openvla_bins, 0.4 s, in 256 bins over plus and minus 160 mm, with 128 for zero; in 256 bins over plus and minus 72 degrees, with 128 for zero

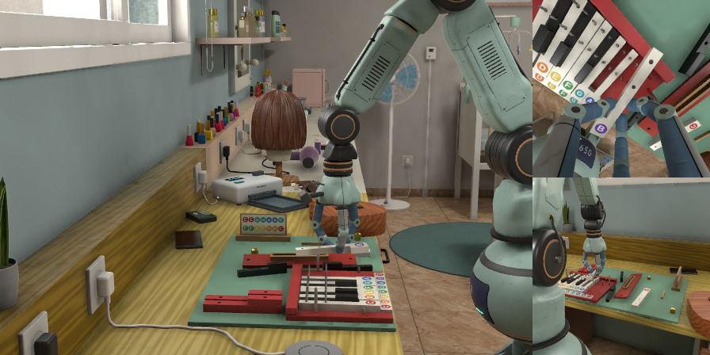R 149 139 1465, 1 98 20, -14 -19 97, 17, tips 0 -17 146, 13 9 146, -14 9 145. Base. Camera 521, -1 -98 -20

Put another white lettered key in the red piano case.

139 143 130 128 147 132 4 128 128 128 128 128 128 128 128 128 128 128 128
